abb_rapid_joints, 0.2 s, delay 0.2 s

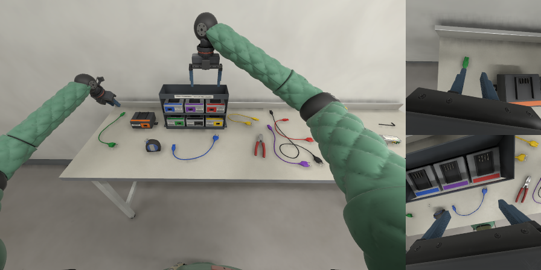R joints 80 22 -61 94 81 -116 68, 797 -7 311, 0 0 -100, 0 -100 0, 110. L joints 50 55 -39 85 64 -73 4, 933 546 115, 49 -11 -86, -21 -98 0, 33. Torso joints 640. Base. Head 0 43. Camera 148 4 604, 72 0 -69, 0 -100 0
T_ROB_R: MoveAbsJ [79.7,22.0,-60.7,94.3,81.0,-115.6,67.6], vmax, fine, tool0;
T_ROB_R: g_MoveTo 110.0;
T_ROB_L: MoveAbsJ [50.2,55.0,-38.5,84.6,63.8,-73.1,4.5], vmax, fine, tool0;
T_ROB_L: g_MoveTo 33.0;
Set_torso [640.3];
Set_base [0.0,0.0,0.0];
Set_head [0.0,43.0];

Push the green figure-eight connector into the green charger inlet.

T_ROB_R: MoveAbsJ [79.7,22.1,-60.6,94.4,81.0,-115.6,67.7], vmax, fine, tool0;
T_ROB_L: MoveAbsJ [48.6,53.2,-38.7,81.6,62.3,-68.5,2.3], vmax, fine, tool0;
T_ROB_L: g_MoveTo 32.9;
Set_head [0.2,43.0];
